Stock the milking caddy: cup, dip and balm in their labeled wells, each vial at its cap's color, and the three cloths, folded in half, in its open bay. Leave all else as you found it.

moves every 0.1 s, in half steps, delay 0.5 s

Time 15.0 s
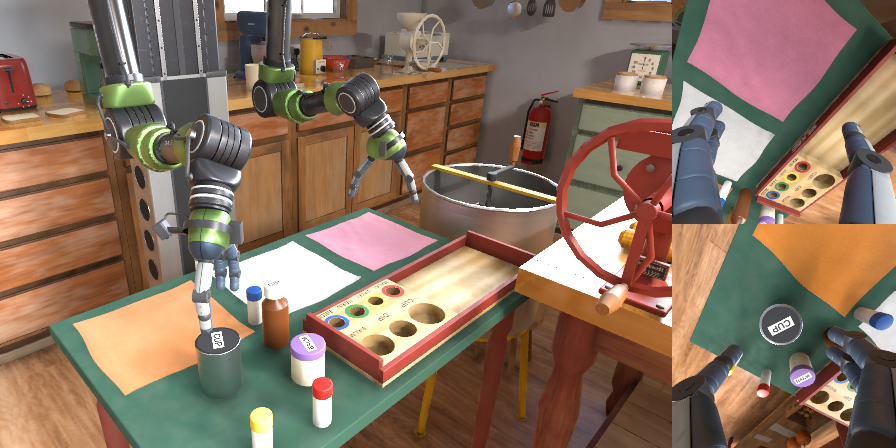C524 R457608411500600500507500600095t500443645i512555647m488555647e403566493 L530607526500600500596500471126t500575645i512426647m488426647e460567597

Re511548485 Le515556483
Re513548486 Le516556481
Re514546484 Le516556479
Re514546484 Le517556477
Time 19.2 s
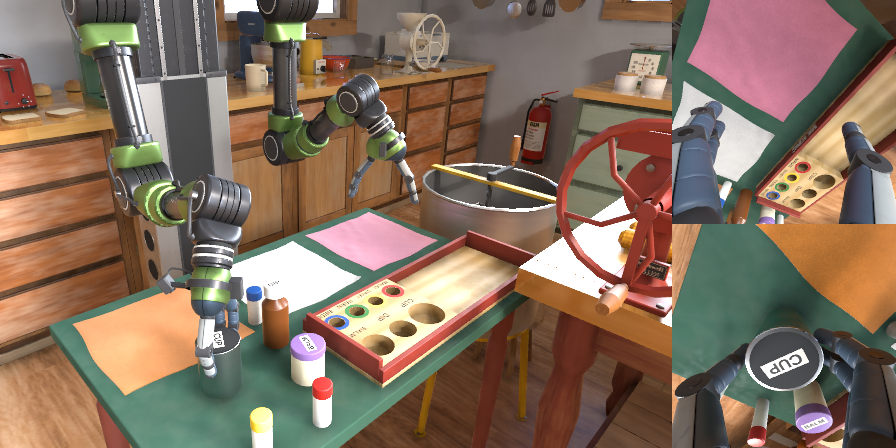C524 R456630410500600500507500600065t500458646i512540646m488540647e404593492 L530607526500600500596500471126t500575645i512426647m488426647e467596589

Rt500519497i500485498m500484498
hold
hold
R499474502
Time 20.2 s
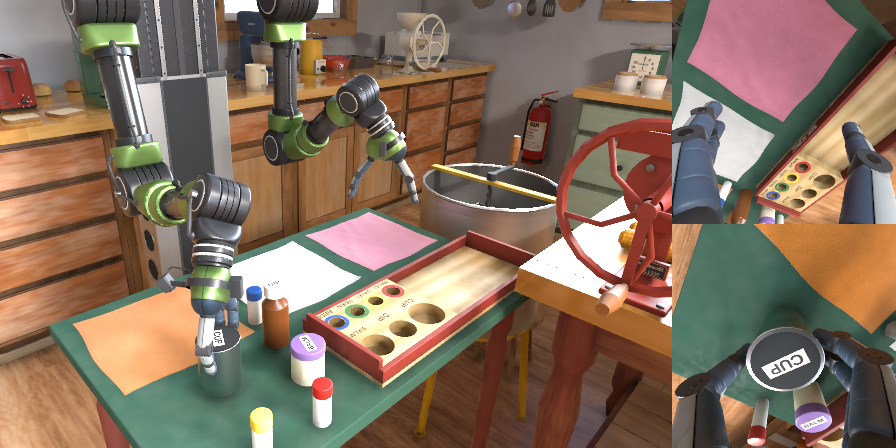C524 R456627410500600500507500600062t500460645i512539647m488539646e404593492 L530607526500600500596500471126t500575645i512426647m488426647e467596589

R594442530500490500500
R605464535500488500500
R605482540500488500500
R604494542500488500500
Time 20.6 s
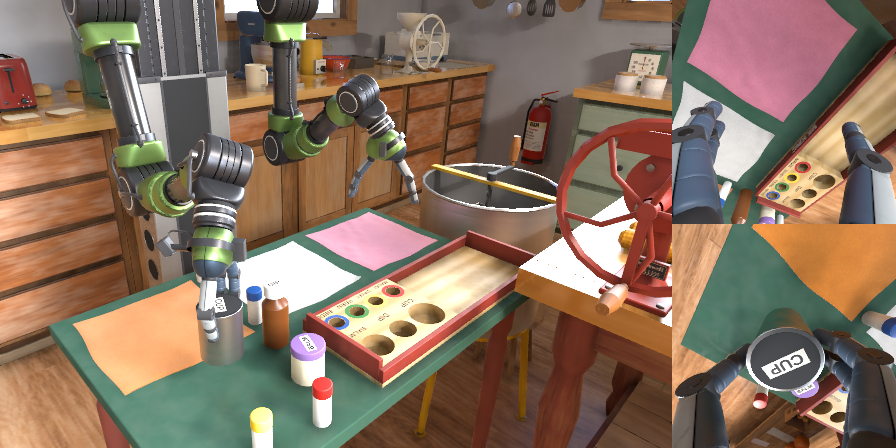C524 R460611411500600500505500600062t500460645i512539647m488539646e409591487 L530607526500600500596500471126t500575645i512426647m488426647e467596589

R606498542501488498500
R606498542501486498500
R608498543501486498500
R609500546500486500500
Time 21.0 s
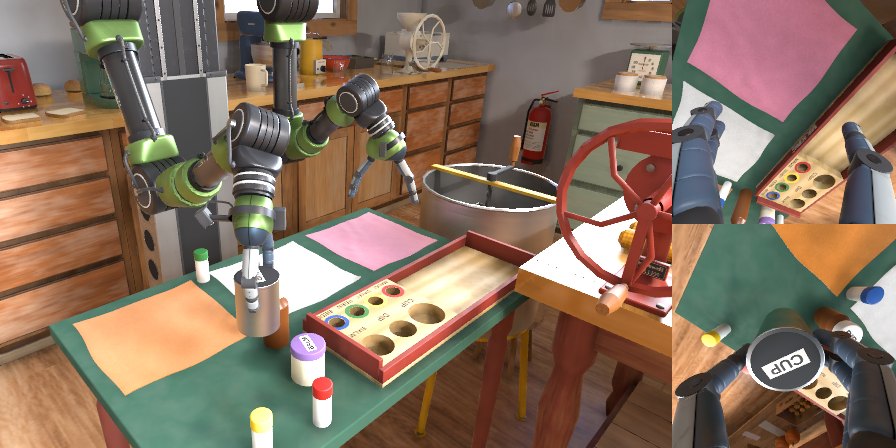C524 R476604416499600500498500600062t500460645i512539647m488539646e419588484 L530607526500600500596500471126t500575645i512426647m488426647e467596589

R608500548500486500500
R606500551500486500500
R604500552501486498500
R601500553501488498500
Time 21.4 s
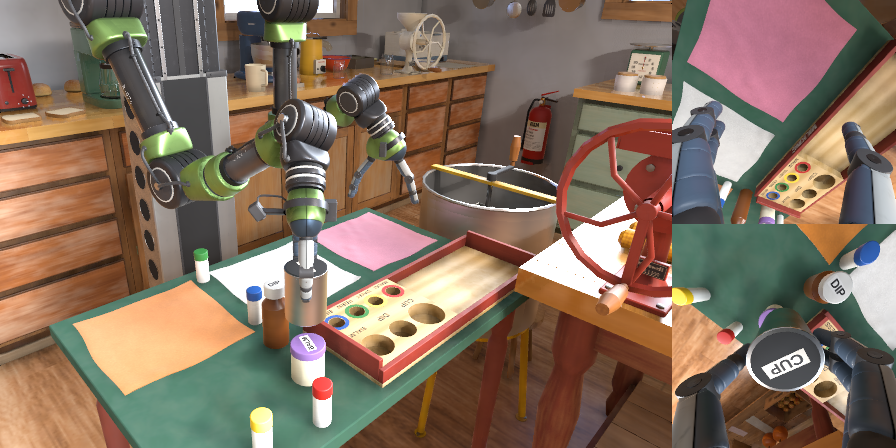C524 R495604423499600500491500600062t500460645i512539647m488539646e428584484 L530607526500600500596500471126t500575645i512426647m488426647e467596589

R600502555499490497500
R600506560499490497500
R602514565499490497500
R599526568501490498500
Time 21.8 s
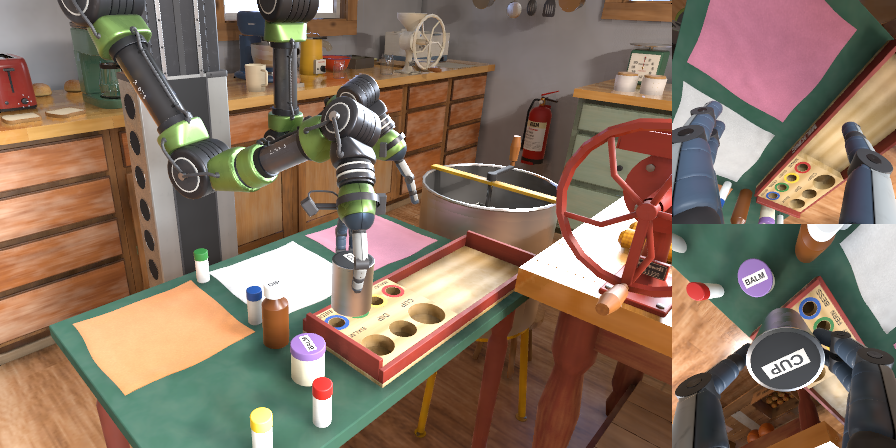C524 R514604431498600500482500598062t500460645i512539647m488539646e439578485 L530607526500600500596500471126t500575645i512426647m488426647e467596589

R593536565501492498500
R571544551
R548546535
R525546518
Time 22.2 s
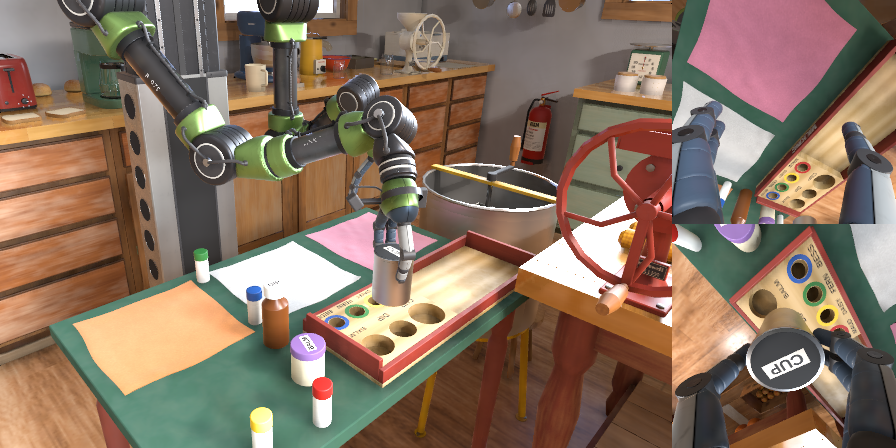C524 R531606441499600500476500597062t500460645i512539647m488539646e449571488 L530607526500600500596500471126t500575645i512426647m488426647e467596589

R509542509
R501528503
hold
hold
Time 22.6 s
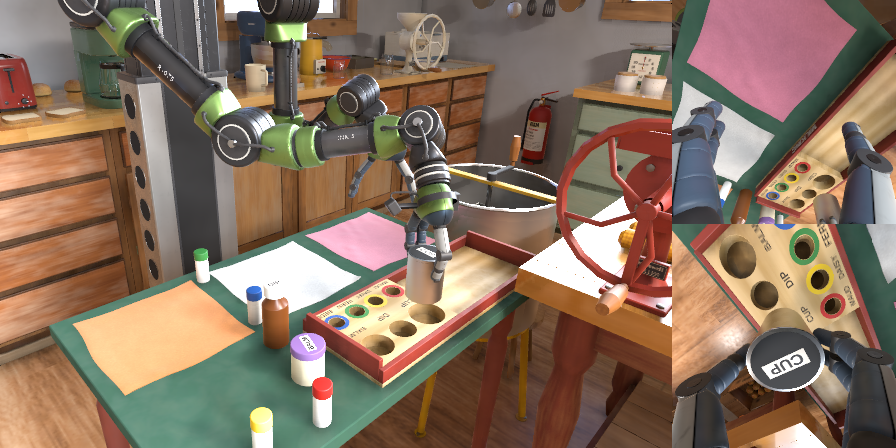C524 R545613450499600500473500596062t500460645i512539647m488539646e458563491 L530607526500600500596500471126t500575645i512426647m488426647e467596589

hold
hold
hold
hold
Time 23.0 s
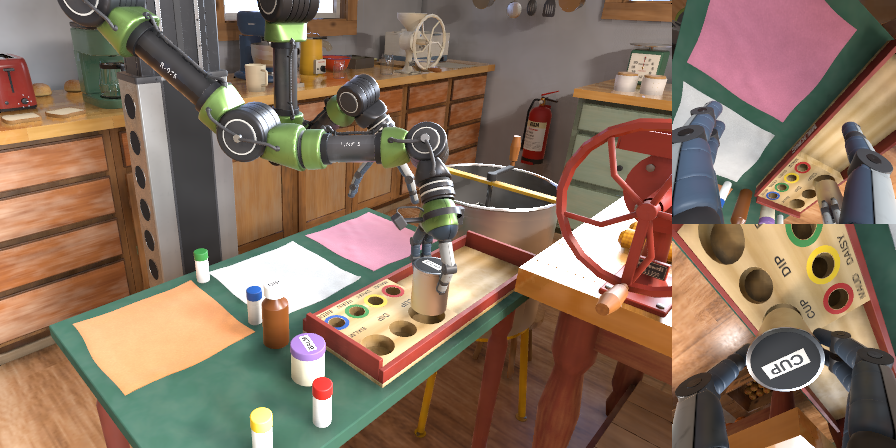C524 R547619452499600500473500596062t500460645i512539647m488539646e459562491 L530607526500600500596500471126t500575645i512426647m488426647e467596589

R496496498
hold
R496496498
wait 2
R496498498
R495502497
R495506497
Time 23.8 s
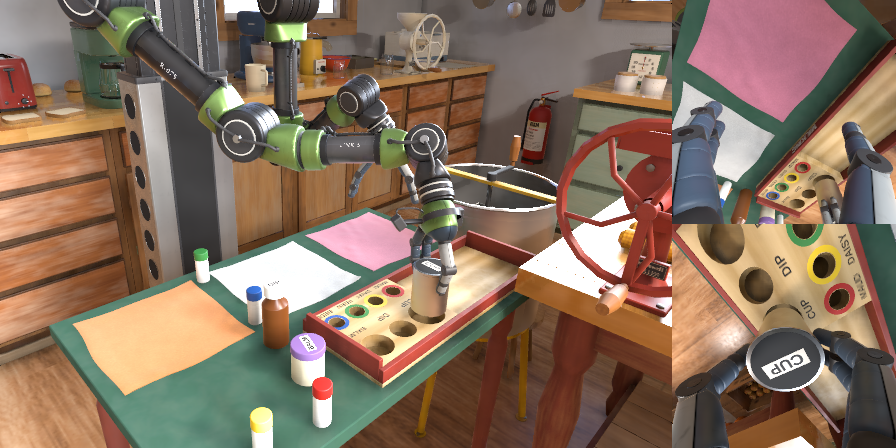C524 R547619451500600500473500596062t500460645i512539647m488539646e459563491 L530607526500600500596500471126t500575645i512426647m488426647e467596589

R494510499
R496508500
R497508501
R497506501
R497506501
R497506501
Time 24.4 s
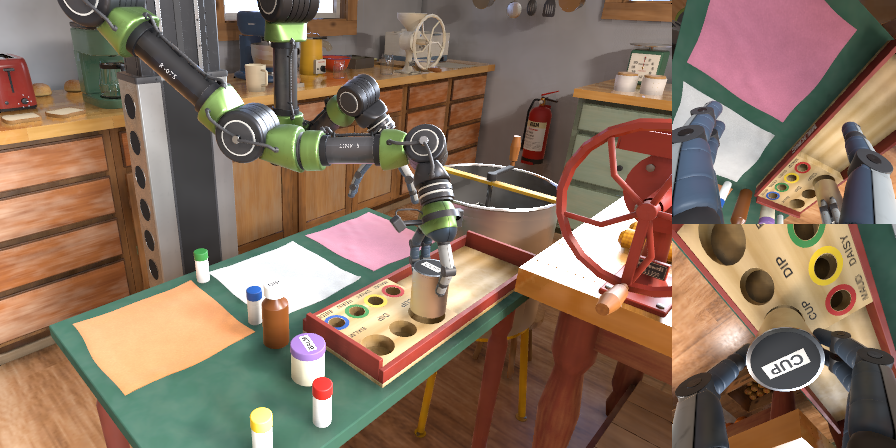C524 R546620451500600500473500596062t500460645i512539647m488539646e458563491 L530607526500600500596500471126t500575645i512426647m488426647e467596589

R497508501
R498510499
R498512499
R498512499
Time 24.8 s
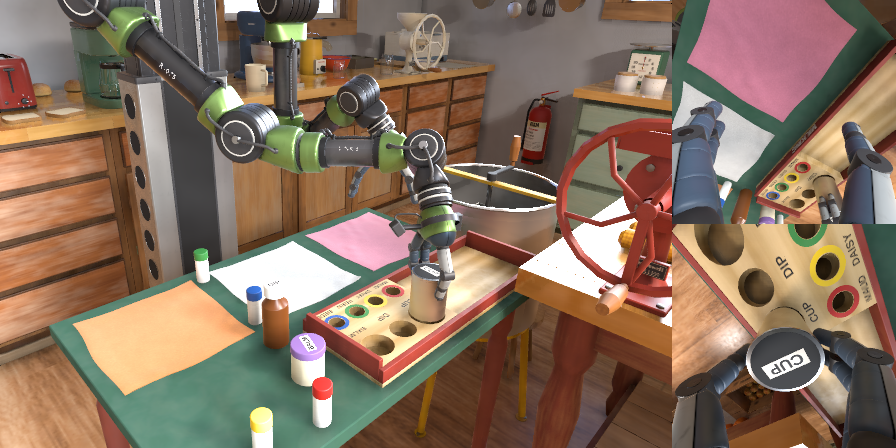C524 R546622451500600500473500596062t500460645i512539647m488539646e458563491 L530607526500600500596500471126t500575645i512426647m488426647e467596589

R497512501
R497510501
R497510501
R497508501
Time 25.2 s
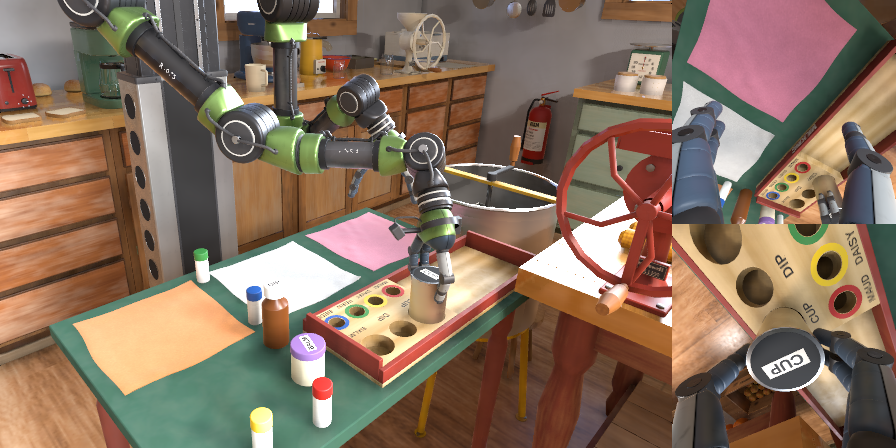C524 R546624451500600500473500596062t500460645i512539647m488539646e458563491 L530607526500600500596500471126t500575645i512426647m488426647e467596589

R496508500
R496506500
R496506500
R497504501
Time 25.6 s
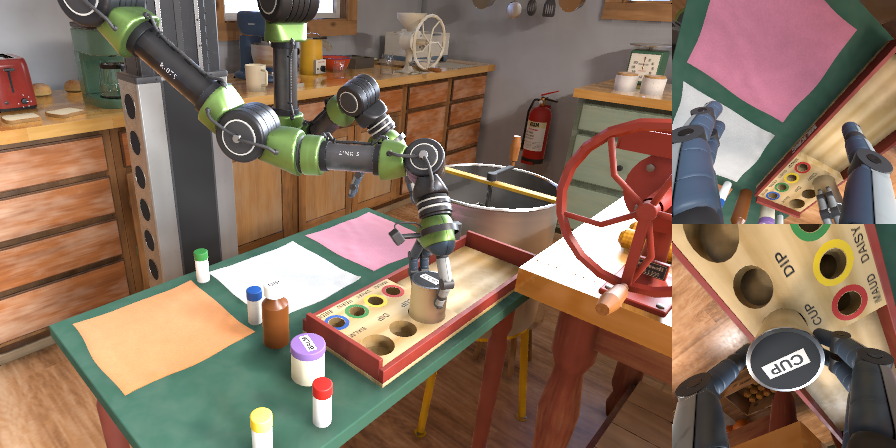C524 R546626451500600500473500596062t500460645i512539647m488539646e459562491 L530607526500600500596500471126t500575645i512426647m488426647e467596589

R497502501
R497504501
R497506501
hold
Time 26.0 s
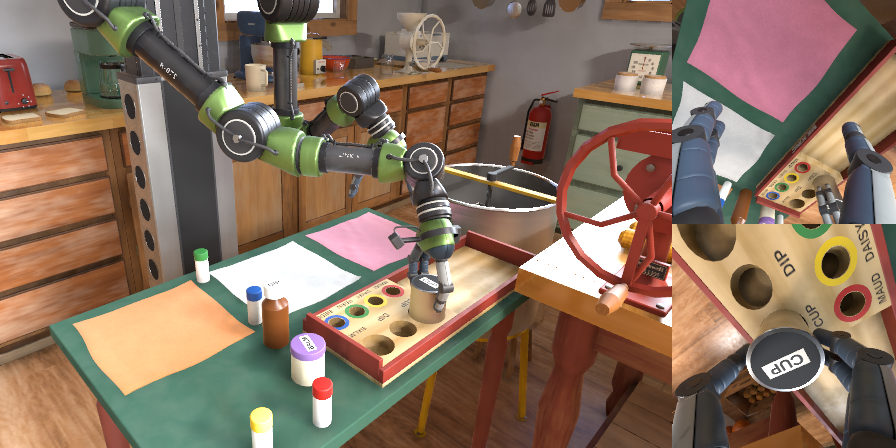C524 R546628451500600500473500596062t500460645i512539647m488539646e459562491 L530607526500600500596500471126t500575645i512426647m488426647e467596589

R497498501
hold
hold
hold
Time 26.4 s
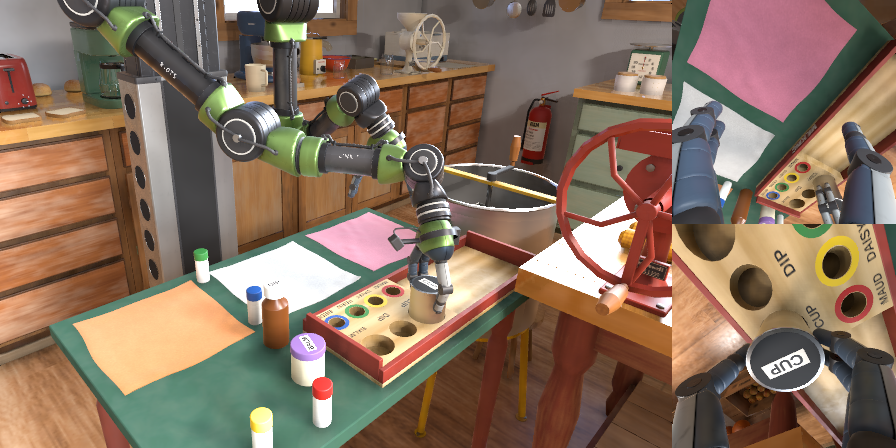C524 R546628451500600500473500596062t500460645i512539646m488539646e459562491 L530607526500600500596500471126t500575645i512426647m488426647e467596589

hold
hold
Rt500513498i500488498m500488498
Rt500505500i500496500m500496500
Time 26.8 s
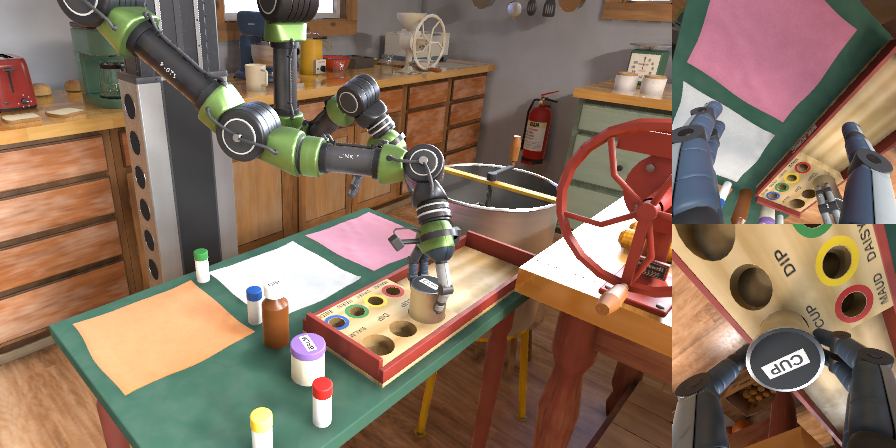C524 R546628451500600500473500596062t500460645i512539646m488539646e459562491 L530607526500600500596500471126t500575645i512426647m488426647e467596589

Rt500499500i500501500m500501500
Rt500498500i500502500m500502500
Rt500497500i500503500m500503500
Rt500497500i500504500m500504500
Rt500490500i500509500m500509500
Rt500492500
Rt500495500
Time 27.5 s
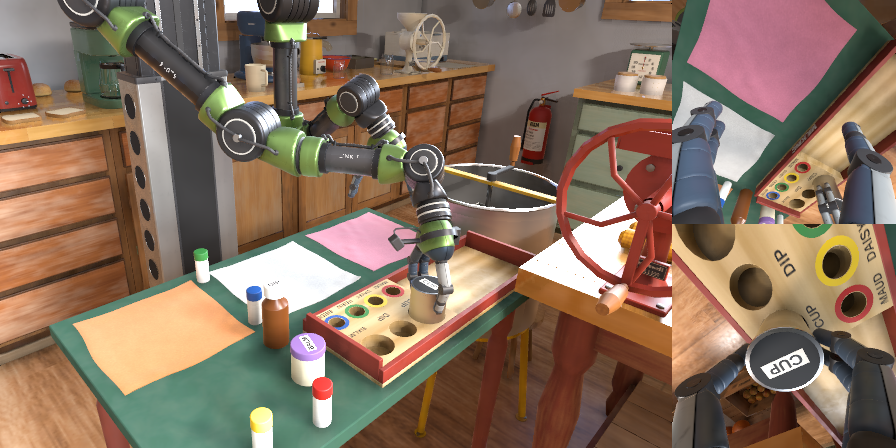C524 R546628451500600500473500596066t500458645i512540646m488541647e459562491 L530607526500600500596500471126t500575645i512426647m488426647e467596589

hold
hold
hold
R496474500500498500500
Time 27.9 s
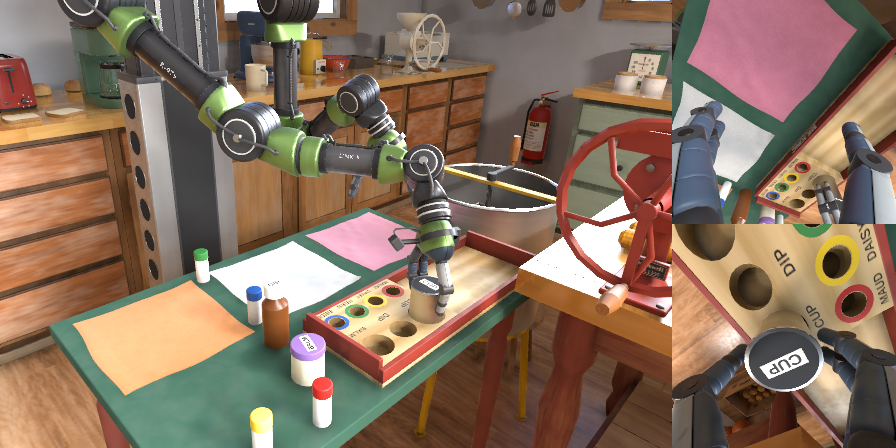C524 R546628451500600500473500596081t500450645i512547647m488548647e459562491 L530607526500600500596500471126t500575645i512426647m488426647e467596589

R496450500
R489424499
R477416498500502500500
R445418490500506500500
R415430485500508500500t500505500i500495500m500496500
R393452479500510500500t500506500m500495500
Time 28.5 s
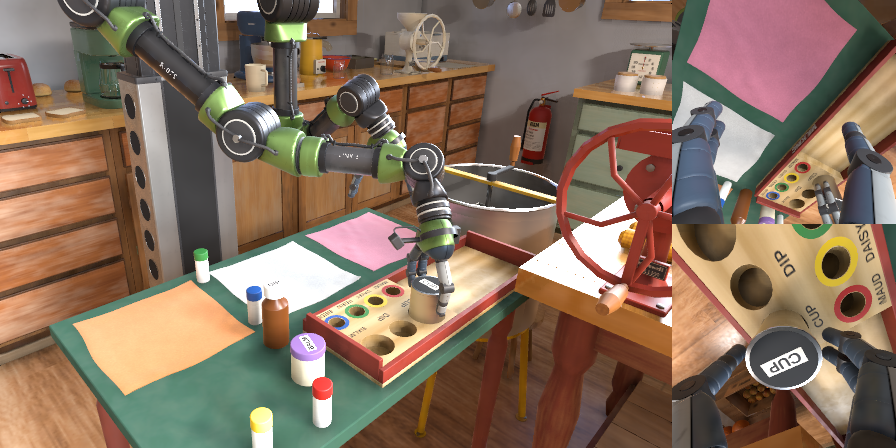C524 R546625451500600500472500596084t500449645i512549646m488550647e458563491 L530607526500600500596500471126t500575645i512426647m488426647e467596589

R384472479500512500500m500495500
R384486479499512502500t500505500i500496500m500496500
R383492481501512503500t500501500i500499500m500498500
R381496480501512503500
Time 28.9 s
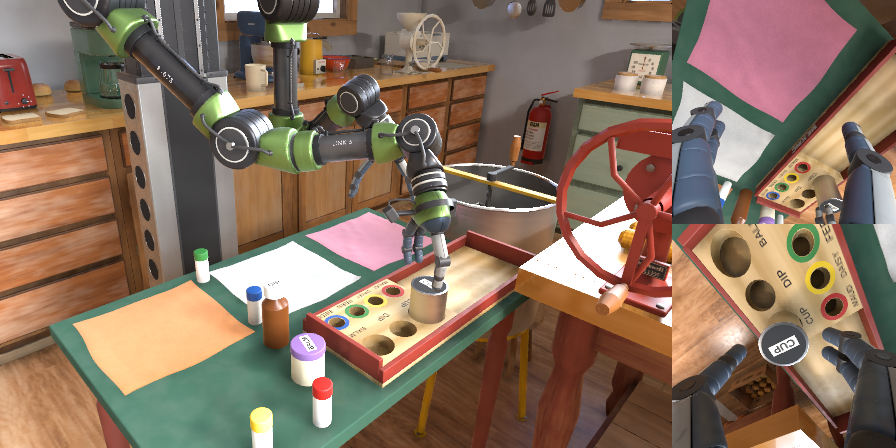C524 R539612450500600500475500597082t500450645i512549646m488549646e453569491 L530607526500600500596500471126t500575645i512426647m488426647e467596589

R379498479501514503500
R379498479499514502500
R379498479499514502500
R380498482499512502500
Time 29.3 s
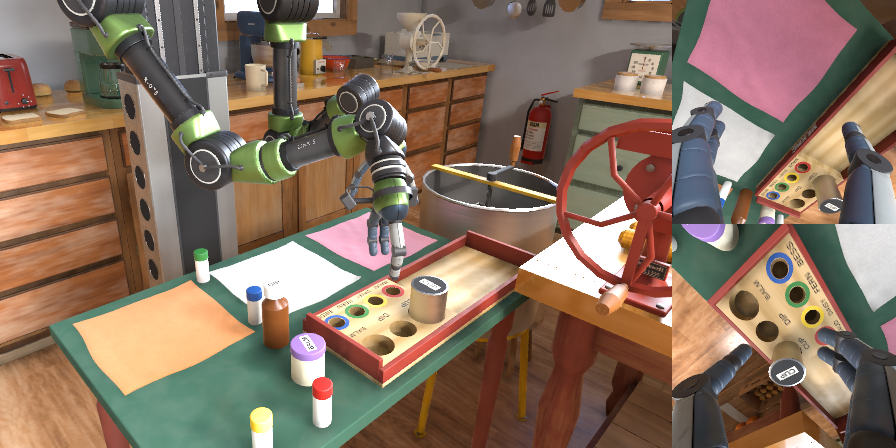C524 R520608446501600499481501598071t500456645i512544646m488544646e439579492 L530607526500600500596500471126t500575645i512426647m488426647e467596589

R383498481500512500500
R394500482502512501500
R410504485502510501500
R431510488499508502500
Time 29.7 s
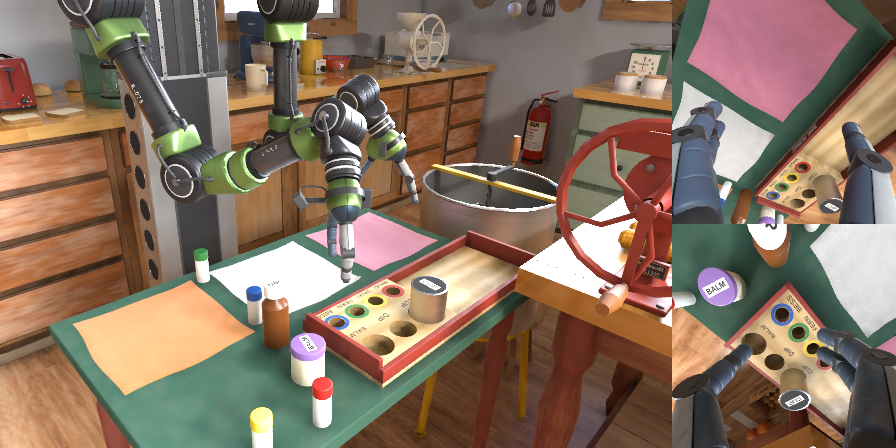C524 R500607443500600500489501599072t500455645i512544646m488544646e426587493 L530607526500600500596500471126t500575645i512426647m488426647e467596589

R451516493499506502500
R471512495
hold
hold
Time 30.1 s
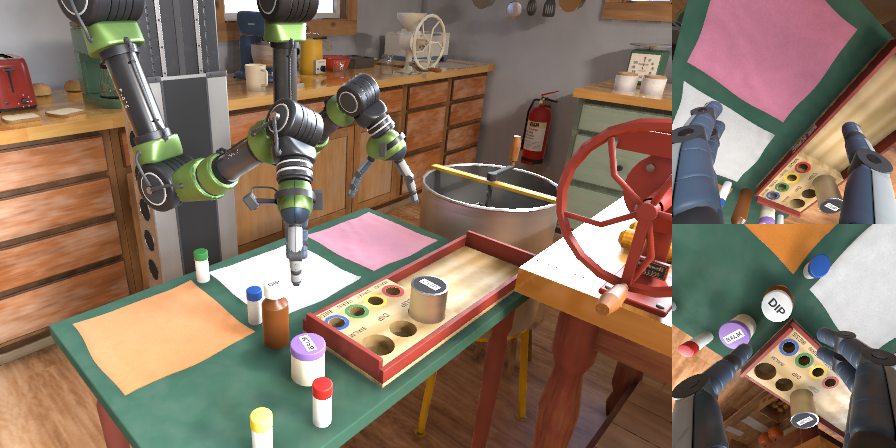C524 R482607439501600500496500600072t500455645i512544646m488544646e414591495 L530607526500600500596500471126t500575645i512426647m488426647e467596589

R500500500
hold
R500502500
R499514502
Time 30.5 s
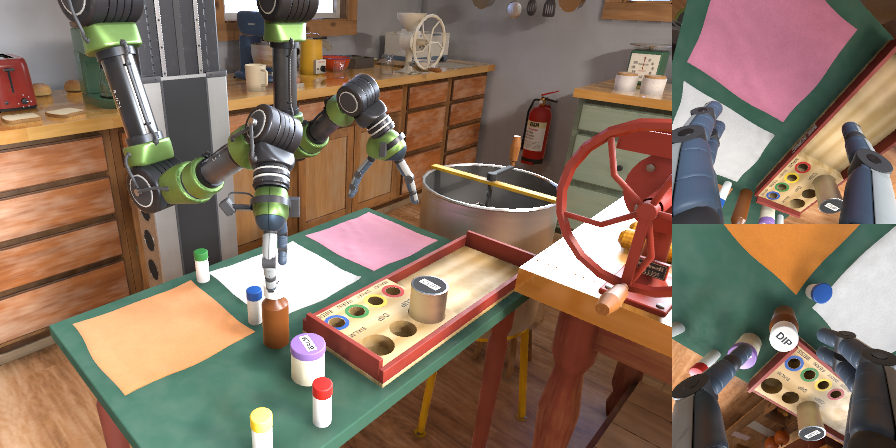C524 R475610438500600500498500600072t500455645i512544646m488544646e410593497 L530607526500600500596500471126t500575645i512426647m488426647e467596589

R499532502
R499556502
R499572502
R499574502
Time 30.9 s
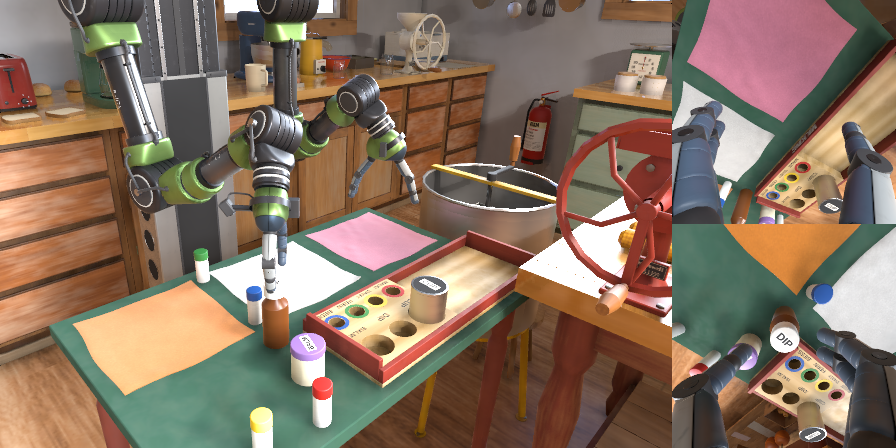C524 R475610438500600500498500600072t500455645i512544646m488544646e410593497 L530607526500600500596500471126t500575645i512426647m488426647e467596589

R499568502
R497554501
R499540502
R499522502
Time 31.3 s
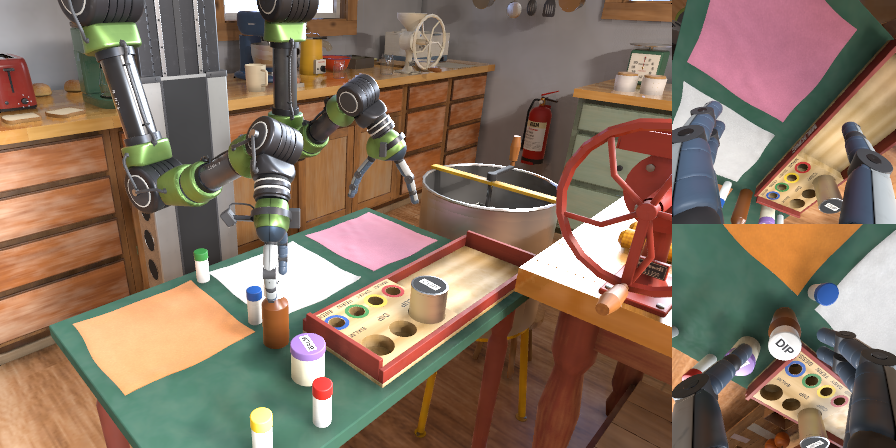C524 R476618438500600500498500600072t500455645i512544646m488544646e407594499 L530607526500600500596500471126t500575645i512426647m488426647e467596589

R499510502
hold
hold
Rt500505500i500496500m500496500
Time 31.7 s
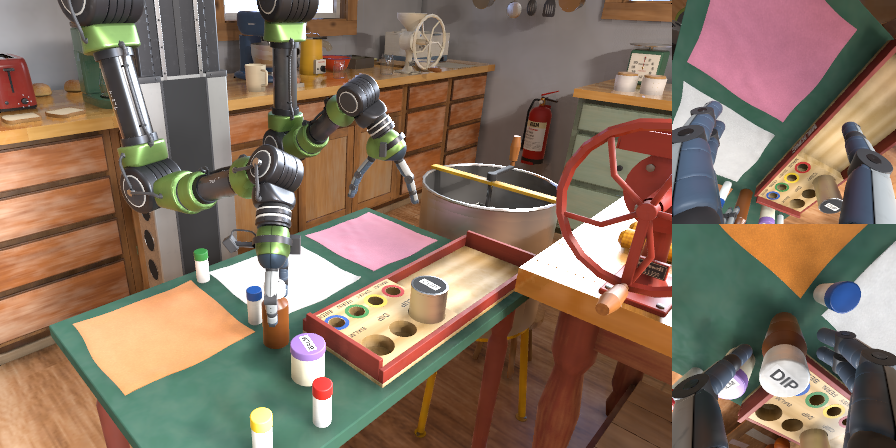C524 R476628438500600500498500600072t500455645i512544646m488544646e405594500 L530607526500600500596500471126t500575645i512426647m488426647e467596589

Ri500495500m500495500
Rt500505500i500495500m500495500
Rt500505500i500495500m500495500
Rt500505500i500495500m500495500
Rt500505500i500495500m500495500
